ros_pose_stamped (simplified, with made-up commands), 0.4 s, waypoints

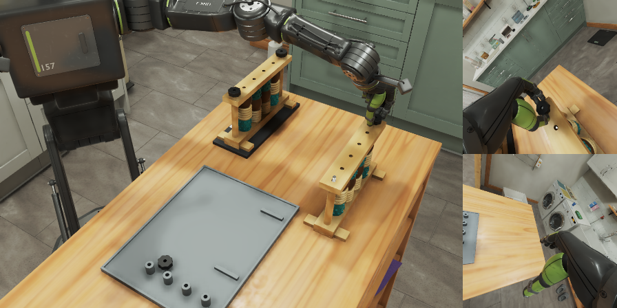R 580 -179 341, 0 0 -100, 100 0 0, 96, tips 15 -12 123, 21 106 124, 4 106 125, -13 107 122, -28 104 102. L 486 684 182, 0 -1 -100, 45 -89 0, 28, tips 15 -23 125, 24 -67 126, 6 -66 126, -10 -40 66, -22 -39 59. Base. Camera 1302 26 938, -71 24 -66, 34 94 -2
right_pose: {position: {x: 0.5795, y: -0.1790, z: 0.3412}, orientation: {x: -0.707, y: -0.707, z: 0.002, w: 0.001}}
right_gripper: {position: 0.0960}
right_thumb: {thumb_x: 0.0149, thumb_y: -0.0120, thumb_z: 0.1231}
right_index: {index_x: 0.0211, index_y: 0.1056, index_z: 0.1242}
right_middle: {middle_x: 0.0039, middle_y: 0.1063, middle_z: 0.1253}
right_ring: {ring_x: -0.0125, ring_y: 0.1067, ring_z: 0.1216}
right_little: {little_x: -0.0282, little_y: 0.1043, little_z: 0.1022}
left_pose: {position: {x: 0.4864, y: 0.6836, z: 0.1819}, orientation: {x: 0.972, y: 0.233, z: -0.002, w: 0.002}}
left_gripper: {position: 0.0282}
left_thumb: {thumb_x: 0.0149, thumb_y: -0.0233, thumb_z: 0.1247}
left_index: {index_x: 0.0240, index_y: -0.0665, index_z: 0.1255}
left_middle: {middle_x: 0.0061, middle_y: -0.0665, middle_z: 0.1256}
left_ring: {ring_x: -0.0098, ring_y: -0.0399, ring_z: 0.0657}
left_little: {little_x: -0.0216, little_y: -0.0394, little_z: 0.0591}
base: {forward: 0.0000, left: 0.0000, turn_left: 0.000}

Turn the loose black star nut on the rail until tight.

right_pose: {position: {x: 0.5799, y: -0.1793, z: 0.3410}, orientation: {x: -0.707, y: -0.707, z: 0.002, w: 0.001}}
left_pose: {position: {x: 0.4861, y: 0.6829, z: 0.1814}, orientation: {x: 0.998, y: 0.070, z: -0.002, w: -0.002}}
left_gripper: {position: 0.0114}
left_thumb: {thumb_x: 0.0169, thumb_y: -0.0423, thumb_z: 0.1197}
left_index: {index_x: 0.0227, index_y: -0.0589, index_z: 0.1233}
left_middle: {middle_x: 0.0061, middle_y: -0.0588, middle_z: 0.1230}
left_ring: {ring_x: -0.0098, ring_y: -0.0404, ring_z: 0.0609}
left_little: {little_x: -0.0205, little_y: -0.0394, little_z: 0.0556}
